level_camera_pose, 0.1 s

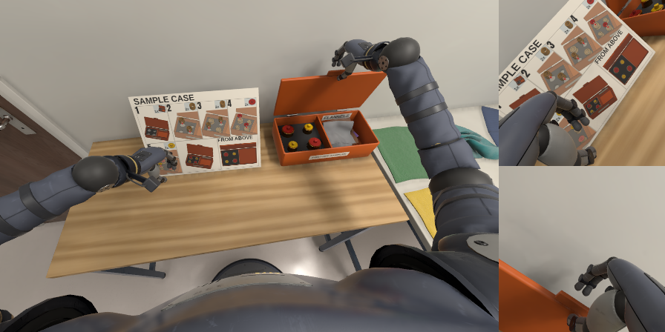R 293 376 606, -5 92 40, -12 -40 91, 34, tips 15 22 124, 24 71 125, 6 71 125, -10 40 66, -22 39 60. L -254 524 303, 3 100 8, -30 9 -95, 30, tips 15 -24 124, 24 -69 125, 6 -69 125, -10 -41 66, -21 -40 59. Base. Head -8 58. Camera 1526, 0 85 53, 100 0 0
R573594402495592540488460591034t500500500i500500500m500500500r500500500l500500500 L436631326503600508470509405030t500500500i500500500m500500500r500500500l500500500 B500500500 E500500

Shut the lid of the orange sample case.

R573594402495592539488461591034 L437631326t500501500
